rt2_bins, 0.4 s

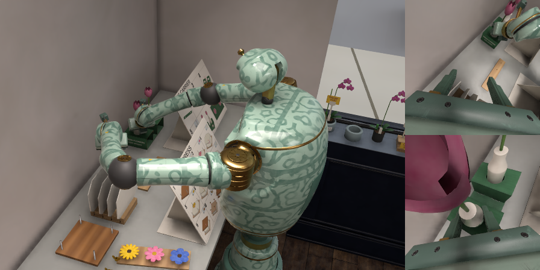R 673 -236 85, 48 -46 -74, -70 -72 0, 43. L 576 93 233, 35 -53 -77, -83 -56 1, 70. Base. Camera -263 1214 1303, 32 -74 -59, -91 -42 4

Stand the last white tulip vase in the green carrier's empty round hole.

0 129 128 128 128 128 128 93 128 128 128 128 128 128 92 128 128 128
